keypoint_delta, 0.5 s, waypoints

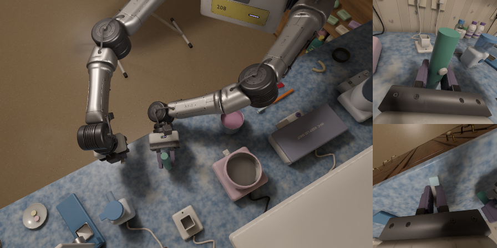R -241 795 218, 13 99 -1, 94 -12 30, 11. L -79 773 176, 12 18 -98, -99 0 -12, 28. Base. Camera 851, -2 92 38, 100 2 0

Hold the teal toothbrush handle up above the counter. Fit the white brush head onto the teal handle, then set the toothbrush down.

R493456501557492505548481487 L504483505518500503462500494 B500500500
